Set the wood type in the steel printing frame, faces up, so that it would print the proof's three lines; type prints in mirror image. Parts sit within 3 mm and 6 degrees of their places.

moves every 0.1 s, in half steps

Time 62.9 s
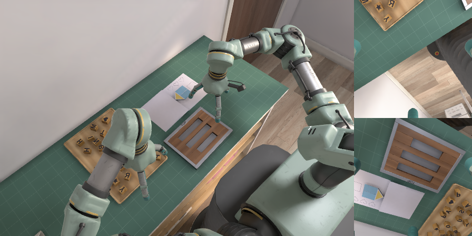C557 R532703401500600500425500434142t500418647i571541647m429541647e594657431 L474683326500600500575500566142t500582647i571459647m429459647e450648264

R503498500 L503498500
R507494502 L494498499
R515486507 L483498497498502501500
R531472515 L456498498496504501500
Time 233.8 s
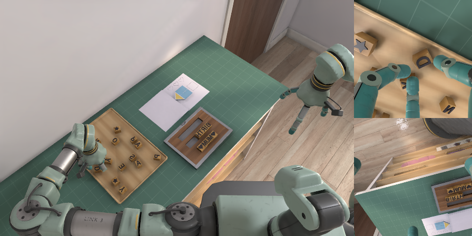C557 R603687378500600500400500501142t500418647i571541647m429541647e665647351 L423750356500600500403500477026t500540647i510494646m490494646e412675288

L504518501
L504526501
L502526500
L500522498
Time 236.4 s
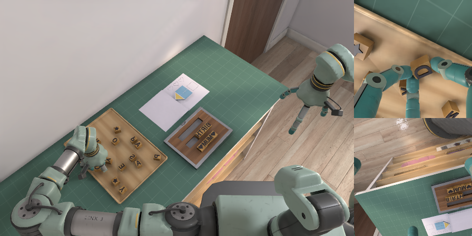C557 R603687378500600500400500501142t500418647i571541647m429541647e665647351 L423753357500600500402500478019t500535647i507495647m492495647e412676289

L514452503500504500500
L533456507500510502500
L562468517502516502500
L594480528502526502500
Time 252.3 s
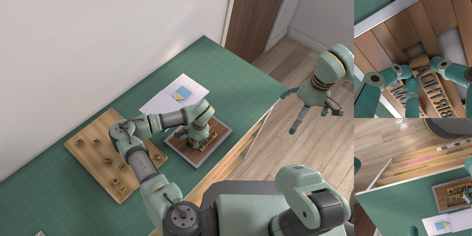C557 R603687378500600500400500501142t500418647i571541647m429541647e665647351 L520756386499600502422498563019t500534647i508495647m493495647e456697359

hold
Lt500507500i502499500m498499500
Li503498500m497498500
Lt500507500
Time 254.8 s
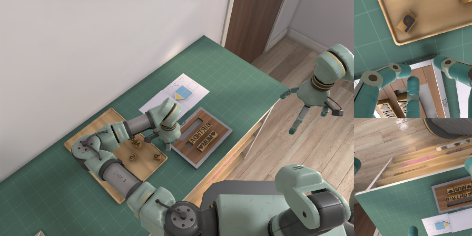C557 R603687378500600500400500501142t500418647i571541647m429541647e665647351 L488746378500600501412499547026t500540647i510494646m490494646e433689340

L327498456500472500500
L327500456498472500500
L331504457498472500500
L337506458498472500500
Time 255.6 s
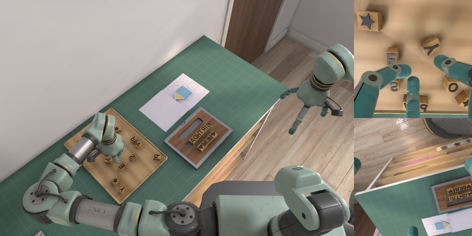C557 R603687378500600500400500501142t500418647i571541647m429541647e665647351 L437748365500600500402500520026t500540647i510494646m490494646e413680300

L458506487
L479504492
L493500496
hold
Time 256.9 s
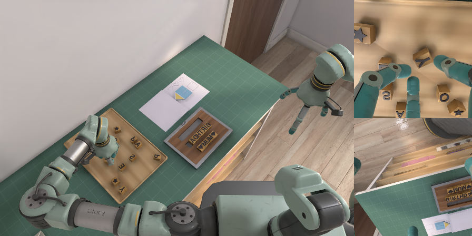C557 R603687378500600500400500501142t500418647i571541647m429541647e665647351 L433750364500600500402500518026t500540647i510494646m490494646e413679297

L502518500500502500500
L502528498
L502528498
L502524498
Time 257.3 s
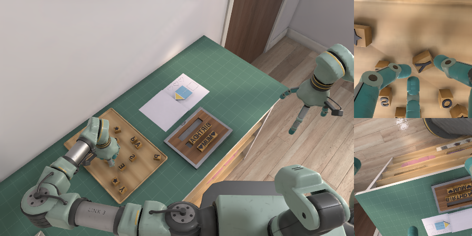C557 R603687378500600500400500501142t500418647i571541647m429541647e665647351 L433754364500600500402500518026t500540647i510494646m490494646e413680298

L502516498
hold
hold
L502498498
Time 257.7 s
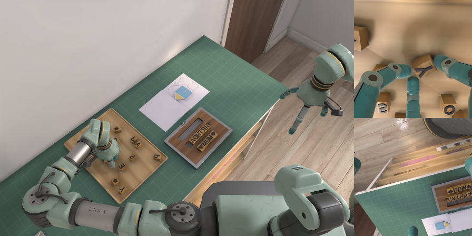C557 R603687378500600500400500501142t500418647i571541647m429541647e665647351 L433756364500600500402500519026t500540647i510494646m490494646e413681298

hold
hold
Lt500494500i497502500m503501500
hold
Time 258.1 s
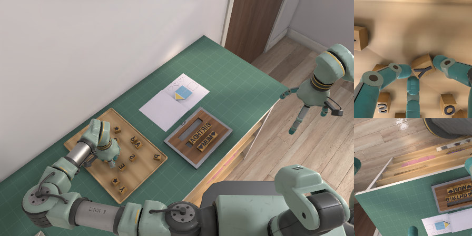C557 R603687378500600500400500501142t500418647i571541647m429541647e665647351 L433756364500600500402500519023t500538647i509495647m490495647e413681298

hold
Lt500495499i497501500m503502500
Lt500493498i497502499
Lt500491498i496503499m502503500
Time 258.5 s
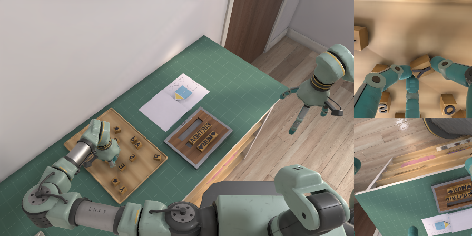C557 R603687378500600500400500501142t500418647i571541647m429541647e665647351 L433756364500600500402500519020t500535647i507495647m492494648e413681298

Lt500490498i496505498m503505499
Lt500490498i496506497m504506498
Lt500490497i498507497m503507497
hold
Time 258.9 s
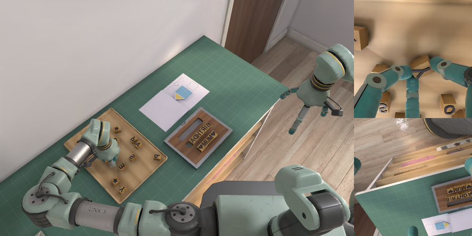C557 R603687378500600500400500501142t500418647i571541647m429541647e665647351 L433756364500600500402500519019t500534647i507495647m493495648e413681298

hold
L500486498
L500474498
L500460498
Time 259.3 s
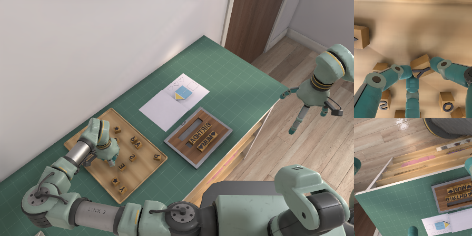C557 R603687378500600500400500501142t500418647i571541647m429541647e665647351 L433754365500600500402500518019t500534647i507495647m493495648e413680298

L504454499500502500500
L510452500500510500500
L518456502500522500500
L533468507498544500500
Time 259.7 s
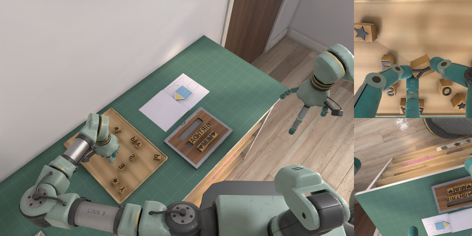C557 R603687378500600500400500501142t500418647i571541647m429541647e665647351 L434747365500600500403500526019t500534647i507495647m493495648e413679298

L550480513498568500500
L570490519498592498500
L583496522499610496500
L589496523499620496500e519512567
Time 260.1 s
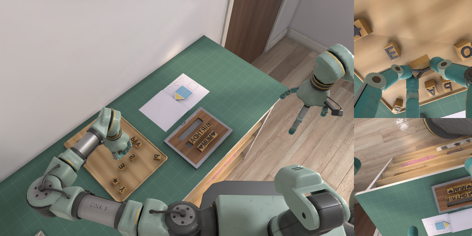C557 R603687378500600500400500501142t500418647i571541647m429541647e665647351 L446745368502600499431502573019t500534647i507495647m493495648e414681304

L593498524499624496500
L593496526501624494500
L593498524501624494500
L591496523502624492500
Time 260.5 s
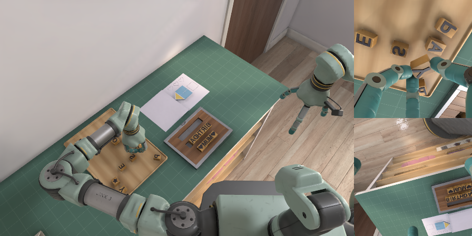C557 R603687378500600500400500501142t500418647i571541647m429541647e665647351 L462746373503600497499503600019t500534647i507495647m493495648e418683316

L591496523504626493500
L591496523504626491500
L593498524504626491500
L593498524504624491500
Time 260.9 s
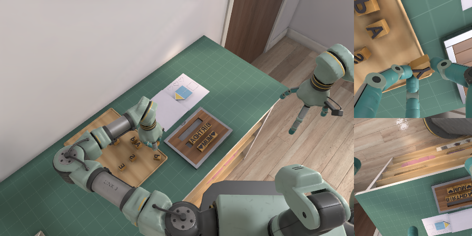C557 R603687378500600500400500501142t500418647i571541647m429541647e665647351 L477746378505600495568500574019t500534647i507495647m493495648e424684328

L593496526504624491500
L591498525506624491500
L591500523506624489500
L589504523506622489500
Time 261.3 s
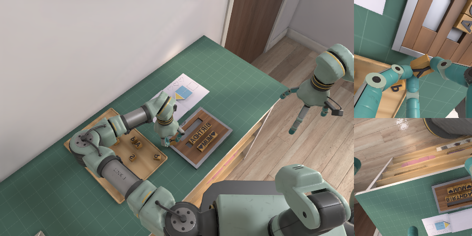C557 R603687378500600500400500501142t500418647i571541647m429541647e665647351 L493746382507600494599494508019t500534647i507495647m493495648e432683341

L585508522506616489500
L577510520506606489500
L568510516506592491500
L552510513506572493500
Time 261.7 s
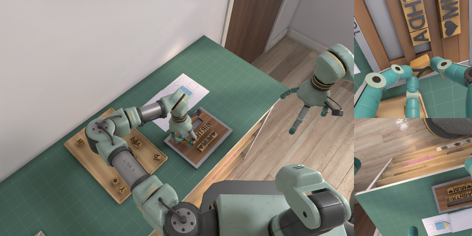C557 R603687378500600500400500501142t500418647i571541647m429541647e665647351 L506748386508599492585489449019t500534647i507495647m493495648e442682351

L537508508505552495500
L522506505503532495500
L512504500501518496500
hold
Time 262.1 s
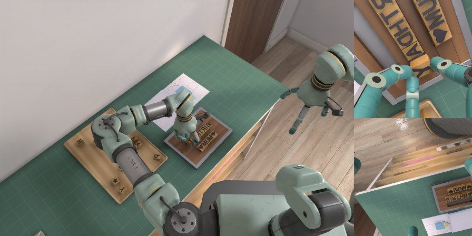C557 R603687378500600500400500501142t500418647i571541647m429541647e665647351 L510749387509599492573488433019t500534647i507495647m493495648e446682354

hold
hold
L500498498
hold
L498498498
hold
L498498498
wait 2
L498506498504498501500
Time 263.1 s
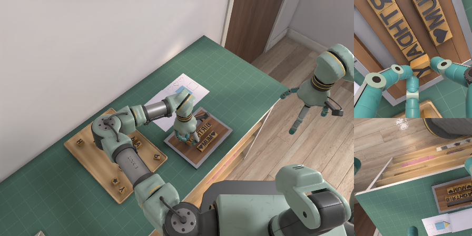C557 R603687378500600500400500501142t500418647i571541647m429541647e665647351 L510750387509599492573487433019t500534647i507495647m493495648e446682354

L497514495504496501500
L497518495504496501500
L499514496502498500500
L502508500
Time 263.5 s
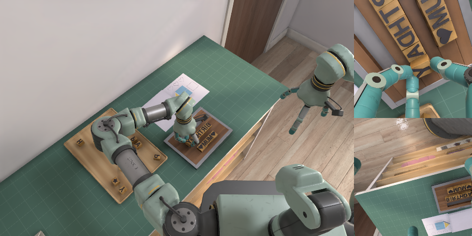C557 R603687378500600500400500501142t500418647i571541647m429541647e665647351 L510753387509599494574489434019t500534647i507495647m493495648e445684354

L504504501
L504504501
L502504500
L498502500
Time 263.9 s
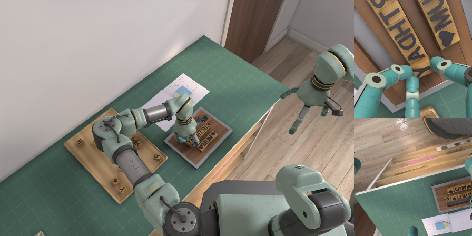C557 R603687378500600500400500501142t500418647i571541647m429541647e665647351 L510754387509599494574489434019t500534647i507495647m493495648e446685354

L498500500502500500500
L501498496509500508500
L503498495515500515500
L506502493515500515500
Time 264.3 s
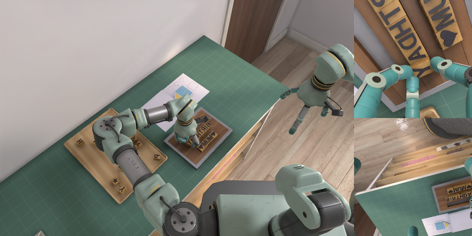C557 R603687378500600500400500501142t500418647i571541647m429541647e665647351 L510754387505600498574494433019t500535647i507495647m493495647e446684355

L503506495512500513500
L501508496
L498504498502500502500
L496502499
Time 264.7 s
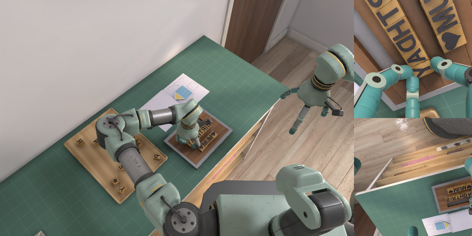C557 R603687378500600500400500501142t500418647i571541647m429541647e665647351 L510755387500600502574502433019t500535647i507495647m493495647e448684356

hold
hold
hold
Lt500507500i503498500m497498500
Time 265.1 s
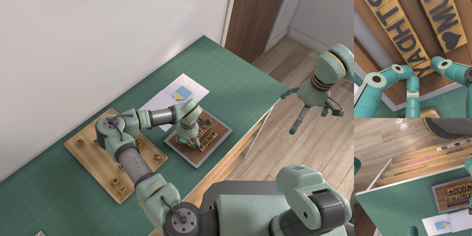C557 R603687378500600500400500501142t500418647i571541647m429541647e665647351 L510756387500600502574501433019t500535647i507496647m493496647e448684356

hold
Lt500507500
Lt500505499m497498500
Lt500502500m497498501
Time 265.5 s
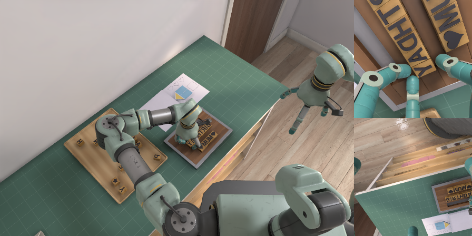C557 R603687378500600500400500501142t500418647i571541647m429541647e665647351 L510756387500600502575501433028t500543646i510494647m490494647e448684356

Lt500499500i499501500m498499502
Lm501501500
Lt500498500m503502500
Lm503502500
Lt500499500m503502500
hold
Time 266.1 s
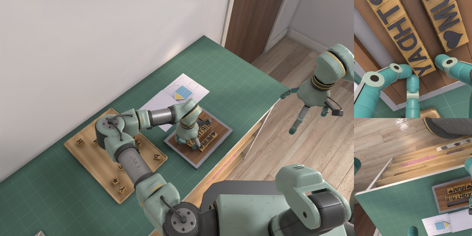C557 R603687378500600500400500501142t500418647i571541647m429541647e665647351 L510756387500600502575501433024t500541647i509495647m493495647e447684356

Lm500501500
Lm498500500
L500496498m496498500
L500488498m497498500
